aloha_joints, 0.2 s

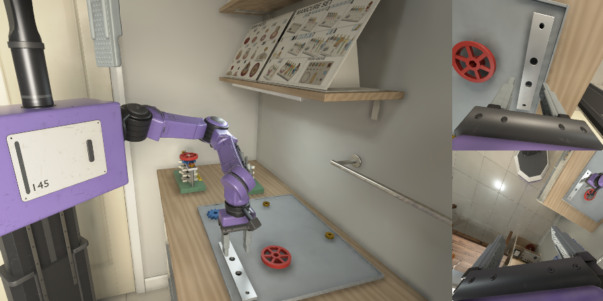R joints 157 -1 16 49 49 -140 67, 509 -166 581, 0 0 -100, 0 100 0, 94. L joints 63 68 99 115 45 96 -21, 435 276 67, 0 0 -100, -65 -76 0, 53. Torso joints 832. Base. Camera 764 -285 572, -52 80 -30, 84 55 1
[1.101, 1.178, 1.736, 2.012, 0.784, 1.683, -0.371, 0.56, 2.743, -0.019, 0.274, 0.850, 0.847, -2.443, 1.171, 1.00, 0.832, 0.000, 0.000, 0.000]

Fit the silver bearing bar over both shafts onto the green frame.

[1.096, 1.128, 1.724, 1.980, 0.770, 1.669, -0.349, 0.56, 2.746, -0.019, 0.274, 0.853, 0.847, -2.442, 1.172, 1.00, 0.832, 0.000, 0.000, 0.000]
